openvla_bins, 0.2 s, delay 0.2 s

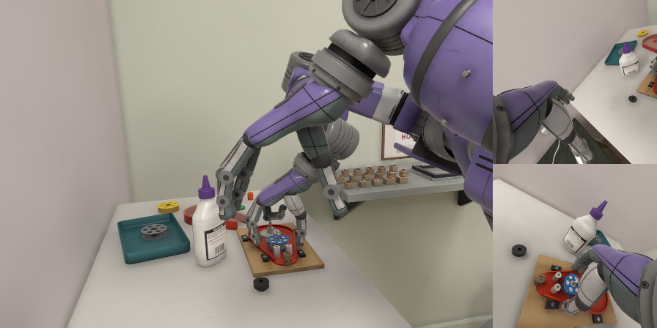R 61 143 794, 5 97 23, -97 0 23, 65, tips 15 6 124, 24 86 125, 6 87 125, -10 40 66. L 42 45 459, 5 97 23, 98 0 -21, 96, tips 15 12 123, 21 -106 124, 4 -106 125, -13 -107 122. Base. Camera 1261, -5 -97 -23

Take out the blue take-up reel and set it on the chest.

128 128 128 128 128 128 135 128 130 128 128 126 128 128 126 128 128 128 128 128 128 128 128 128 128 255 128 128 128 128 128 128 128 128 128 128 128 128 128 128 128
